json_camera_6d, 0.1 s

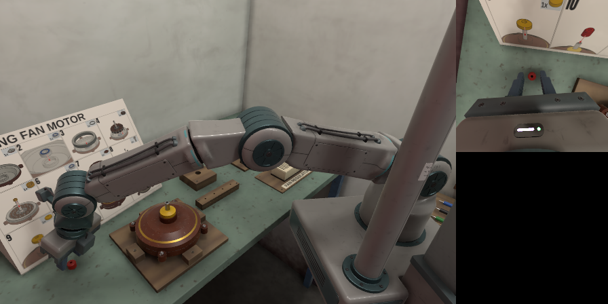R -359 239 662, -37 73 58, 40 -44 81, 33. Camera 590, 5 -86 -51
{"arm": {"position": [-0.359, 0.239, 0.662], "rotation": [-0.839, -0.530, 0.126, 0.398, -0.439, 0.805], "gripper": 0.033}}

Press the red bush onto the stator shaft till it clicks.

{"arm": {"position": [-0.360, 0.245, 0.665], "rotation": [-0.839, -0.529, 0.126, 0.398, -0.440, 0.805], "gripper": 0.033}}
